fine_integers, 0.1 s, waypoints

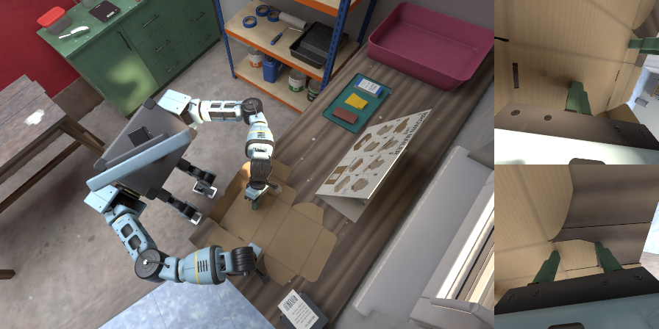R 678 -186 835, 1 5 -100, -10 -99 -5, 66. L 594 6 836, 8 -54 -84, -14 -84 53, 0. Base. Camera 786 -182 1841, -28 32 -91, 88 46 -12
67760,-18606,83458,-30836,1533,-62,6650,59394,582,83618,25670,-1522,1624,0,0,0,0

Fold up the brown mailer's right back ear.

67951,-17862,85968,-30727,1573,-22,6539,59396,785,81936,25931,-1437,1494,0,-4,-31,14
